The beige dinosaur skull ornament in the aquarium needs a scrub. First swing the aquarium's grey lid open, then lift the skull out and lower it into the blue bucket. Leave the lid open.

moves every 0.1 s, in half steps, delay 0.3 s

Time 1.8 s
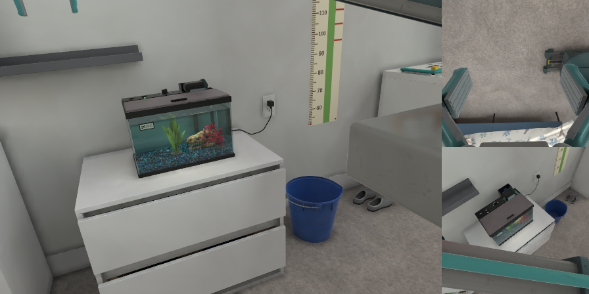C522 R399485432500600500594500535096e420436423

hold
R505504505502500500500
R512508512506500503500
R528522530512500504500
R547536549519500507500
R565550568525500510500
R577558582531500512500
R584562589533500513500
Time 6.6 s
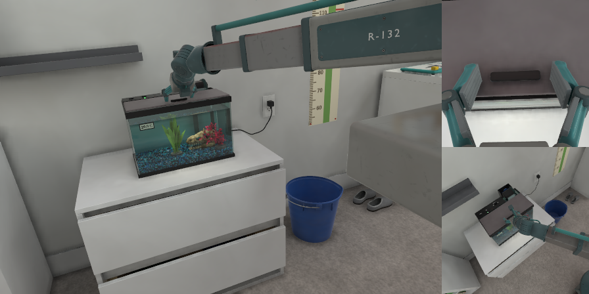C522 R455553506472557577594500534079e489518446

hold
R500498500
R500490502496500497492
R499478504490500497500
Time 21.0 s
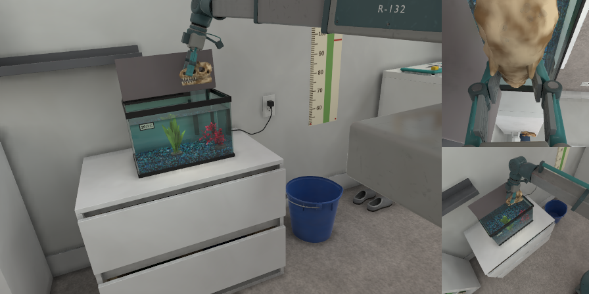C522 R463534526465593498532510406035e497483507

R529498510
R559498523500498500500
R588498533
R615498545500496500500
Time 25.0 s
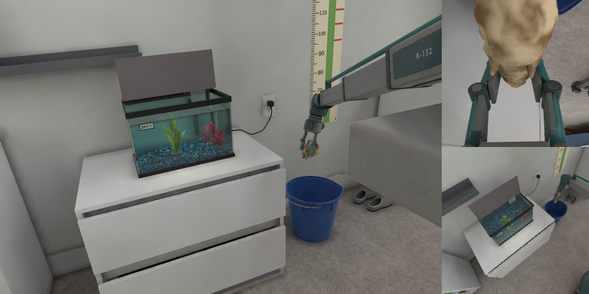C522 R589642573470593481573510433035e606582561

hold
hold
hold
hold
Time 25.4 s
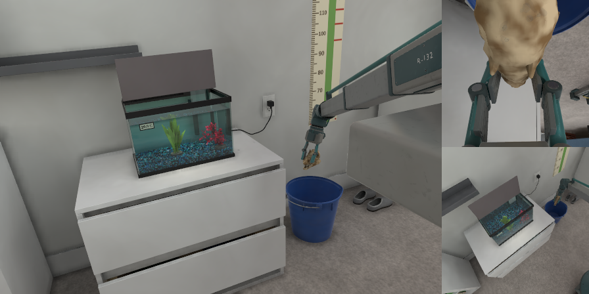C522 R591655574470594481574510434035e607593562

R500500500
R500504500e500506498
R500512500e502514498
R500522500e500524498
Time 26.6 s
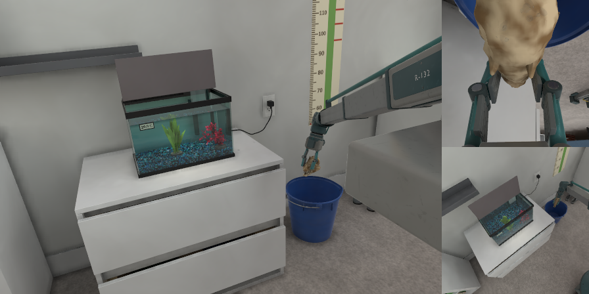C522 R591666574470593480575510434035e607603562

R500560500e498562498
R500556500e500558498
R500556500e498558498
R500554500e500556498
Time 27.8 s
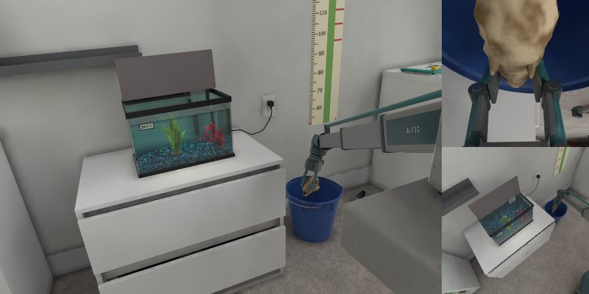C522 R591694574470593480575510434035e607631562

R500558500e502558500
R500560500e502560500
R500560500e500562498
R500562500e502562500
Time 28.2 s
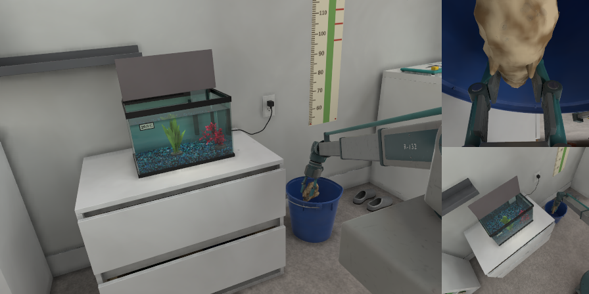C522 R591703574470593480575510434035e607640562

R500566500e500566500
R500564500e500564500
R500562500e500562500
R500562500e500562500
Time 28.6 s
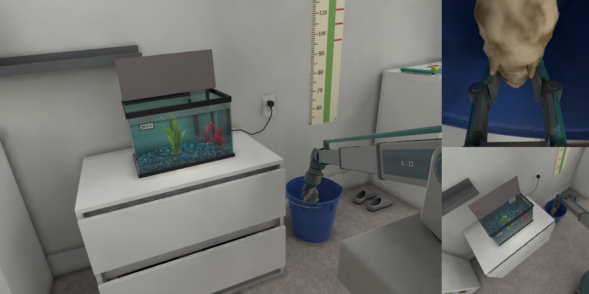C522 R591713574470593480575510434035e607650562

R500562500e500562500
R500562500e500562500
R500564500e500564500
R500562500e500562500
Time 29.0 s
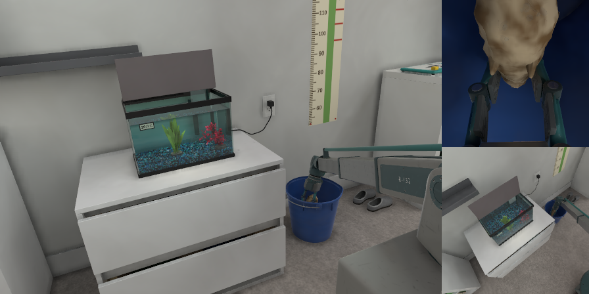C522 R591723574470593480575510434035e607660562

R500564500e500564500
R500562500e500562500
R500560500e500560500
R500554500e500556498
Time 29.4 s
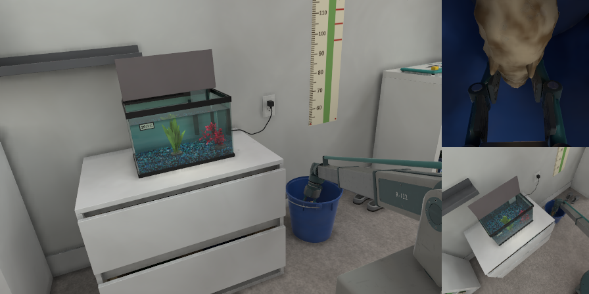C522 R591733574470593480575510434035e607670562

R502546500e500546500
R502536500e500536500
R502526500
R500516500
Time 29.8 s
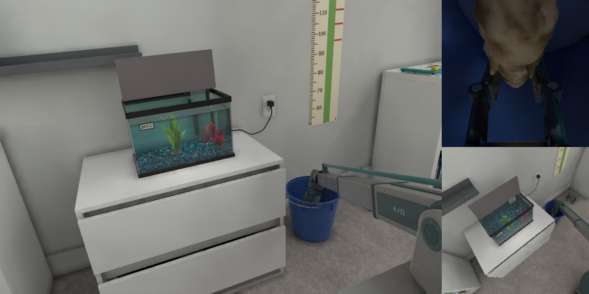C522 R591743574470593480575510434035e607680562

hold
hold
hold
hold
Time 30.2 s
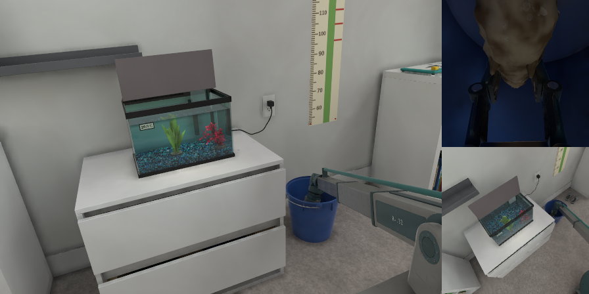C522 R591747574470593480575510434035e608685562

hold
R500504502
R500510500
R500514500
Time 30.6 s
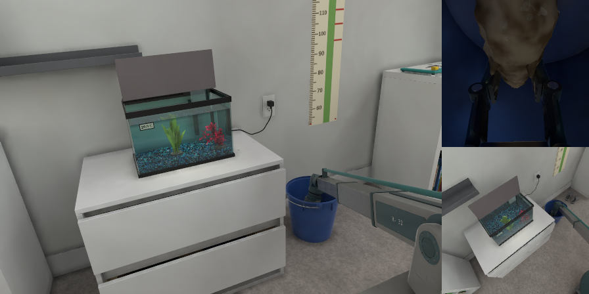C522 R591748574470593480575510434035e607685562

R500514500
R500514500
R500516500
R500516500
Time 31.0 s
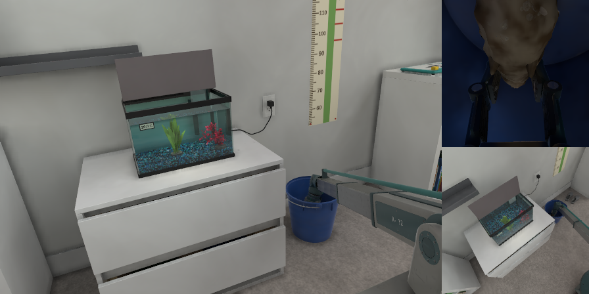C522 R591749574470593480575510434035e607686562

R500516500
R500516500
R500516500
R500500500
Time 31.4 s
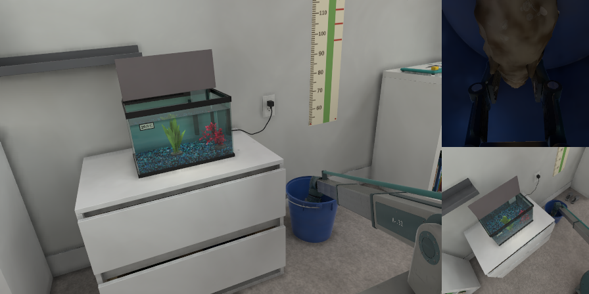C522 R591751574470593480575510434035e607688562

hold
hold
hold
hold
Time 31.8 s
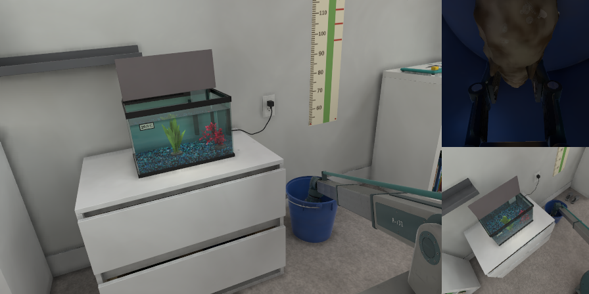C522 R591752574470593480575510434035e607689562

hold
hold
R500500500500500500523
hold
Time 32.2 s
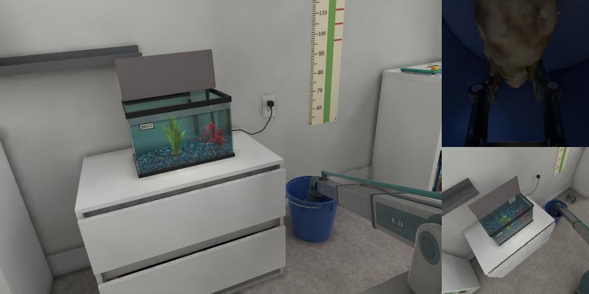C522 R591752574470593480575510434035e607689562

hold
hold
hold
hold
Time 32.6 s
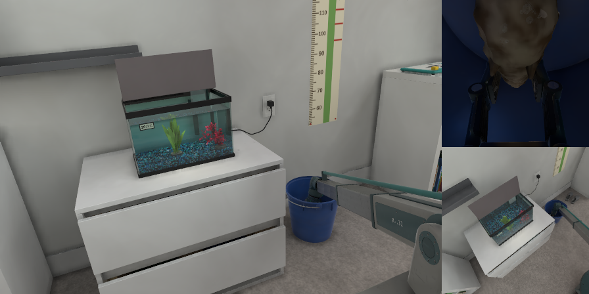C522 R591752574470593480575510434035e607689562

hold
R504492503
R507480505
R515454508
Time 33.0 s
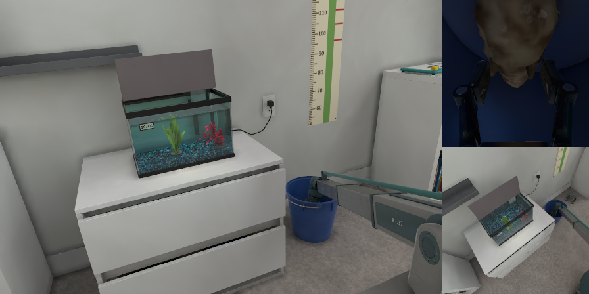C522 R591752574470593480575510434058e607689562

R520426513
R520400513
R517380510
R509370505
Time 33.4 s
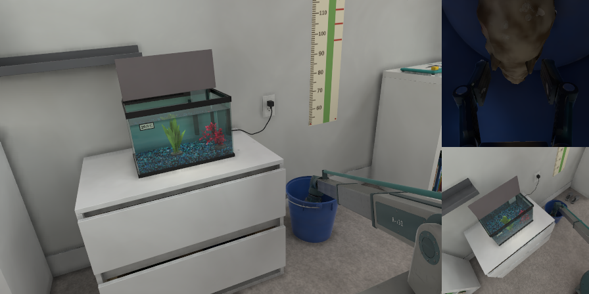C522 R592750575470593480575510434058e608687563

R502362500
R494360497
R491358495
R489358494
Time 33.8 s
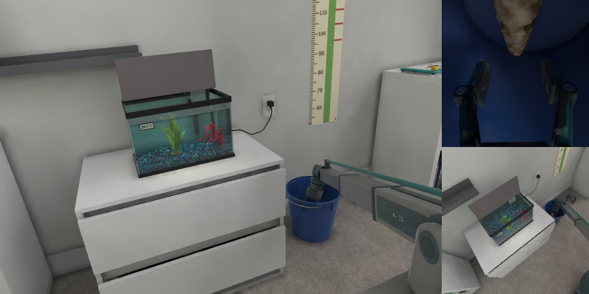C522 R595733576470593481575510434058e611671564

R491358493
R491358493
R491360493
R491364493
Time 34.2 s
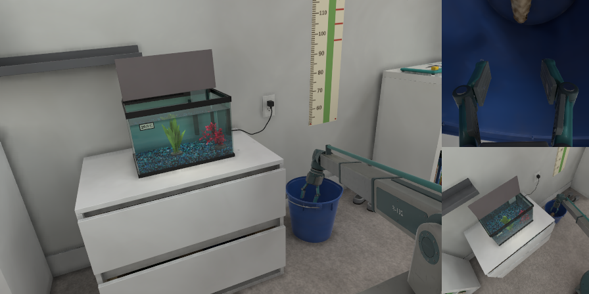C522 R594711576470594481575510434058e610652563

R491370495
R493390495
R494416497
R496448497
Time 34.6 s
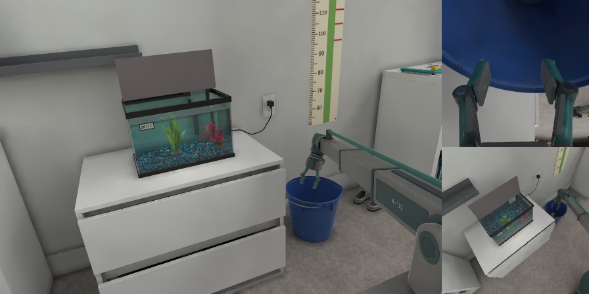C522 R592689575470594481575510434058e608632561

hold
R498488500
hold
hold
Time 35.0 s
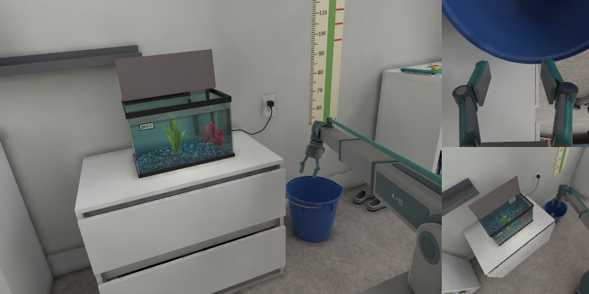C522 R592675574470594481575510434058e607619560

R500500500
hold
hold
hold
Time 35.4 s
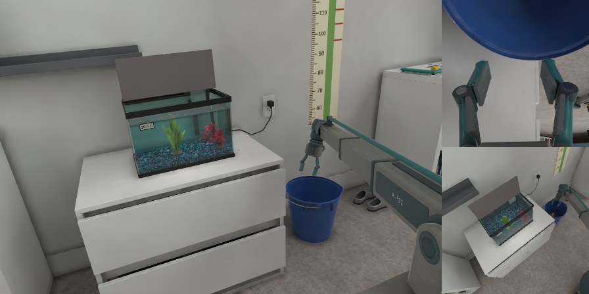C522 R591673574470593480575510434058e607617560

hold
hold
hold
hold
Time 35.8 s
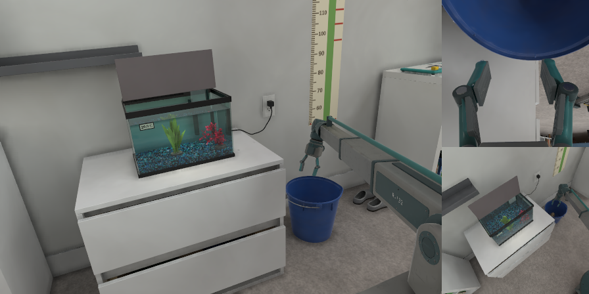C522 R591673574470593480575510434058e607617560

hold
hold
hold
hold
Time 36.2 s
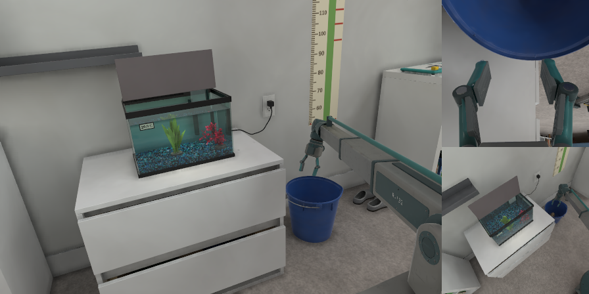C522 R591673574470593480575510434058e607617560

hold
hold
hold
hold
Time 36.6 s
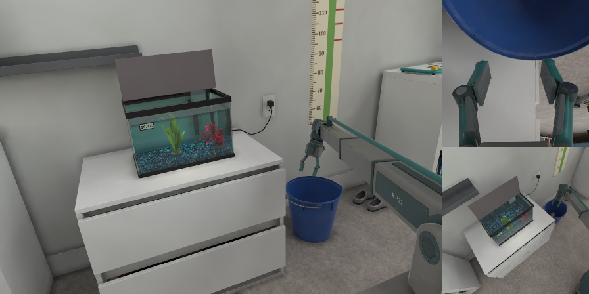C522 R591673574470593480575510434058e607617560

done
